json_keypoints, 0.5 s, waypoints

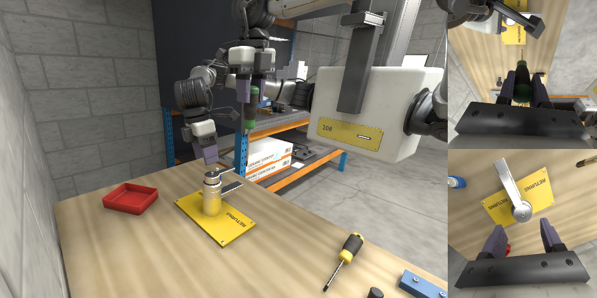R 544 -138 195, -15 14 -98, 11 99 13, 62. L 473 -48 365, 0 2 -100, -100 4 0, 28. Base. Camera 804 343 426, -52 -78 -36, -84 55 2
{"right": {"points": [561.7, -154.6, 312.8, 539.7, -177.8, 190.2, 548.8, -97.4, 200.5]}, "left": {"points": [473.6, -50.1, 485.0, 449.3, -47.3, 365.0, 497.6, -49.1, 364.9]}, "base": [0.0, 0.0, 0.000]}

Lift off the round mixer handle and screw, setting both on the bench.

{"right": {"points": [531.4, -124.8, 264.3, 537.4, -165.0, 144.2, 525.8, -84.2, 144.4]}, "left": {"points": [405.3, 50.2, 486.4, 394.3, 53.8, 366.5, 414.2, 51.6, 366.3]}, "base": [-0.4, 0.0, 0.000]}
